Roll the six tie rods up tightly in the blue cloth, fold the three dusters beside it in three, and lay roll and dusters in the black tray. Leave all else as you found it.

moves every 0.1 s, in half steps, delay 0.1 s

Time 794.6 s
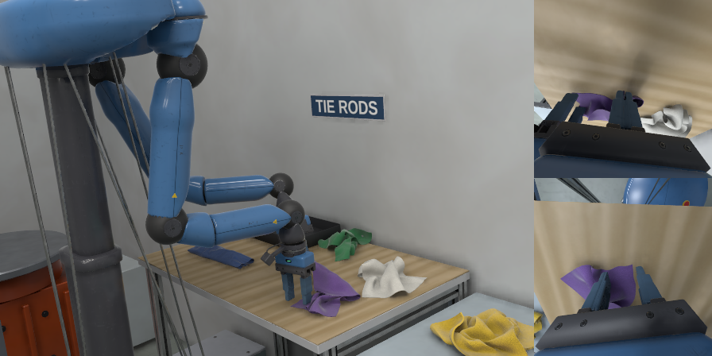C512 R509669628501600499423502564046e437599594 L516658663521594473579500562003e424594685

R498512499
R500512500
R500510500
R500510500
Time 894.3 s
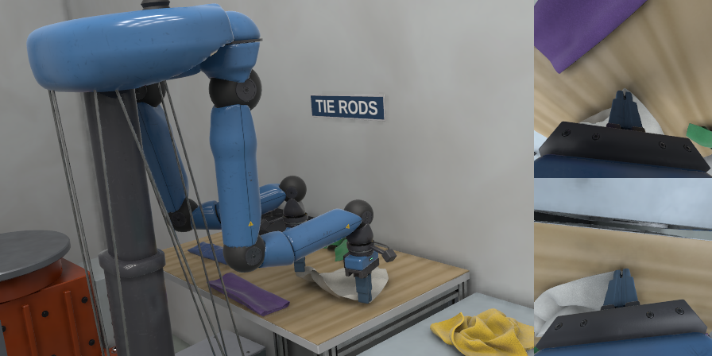C512 R551670624502600502441503420003e480616585 L512659660501600500523499597003e434615670

R495450506503512497500 L504476521504530495500
R497446512504512495500 L502472525507530494500
R497446516508512492500 L505468528510528491500
R502444525512510488500 L507460538514528489500
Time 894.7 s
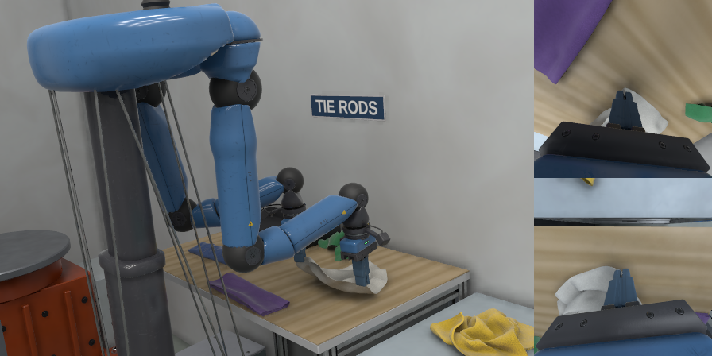C512 R551658626506600504434507425002e480616584 L513654665505600504544494589003e433615671

R503442532514510484500 L508454545517526486500
R503440537516510483500 L510450546520524485500
R504440539516510483500 L510450546520524485500
R505440537516510483500 L509450548520524485500
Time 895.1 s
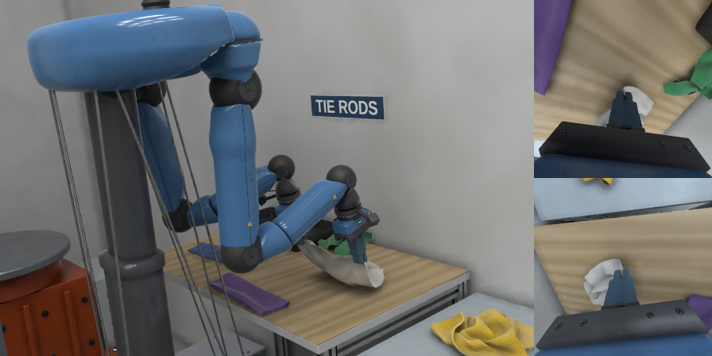C512 R551647632517598513430521431002e479616583 L515645674516598513558480579003e431615671

R503440537519510482500 L508448547520524485500
R503440538520506480500 L507444544521518483500
R500440539518504479500 L504444545522512479500
R500440539519504478500 L502442545522508479500
